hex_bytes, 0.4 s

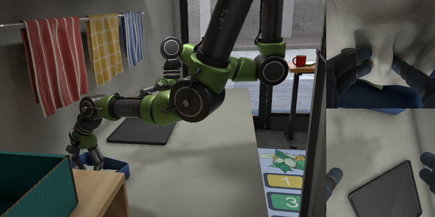R -71 343 949, -63 78 -2, -72 -57 39, 100, tips 0 -59 146, 12 58 147, -12 58 147. L -277 489 824, 3 100 -1, -93 3 36, 22, tips 0 20 146, 12 -19 147, -12 -19 146. Base. Camera 515, -2 33 94, 100 6 0

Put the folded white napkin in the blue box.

80080080080080080034C8008008008008008008008008008057B77FC7EF80280072D8008F97E280073A7FA80073F7FB800800800
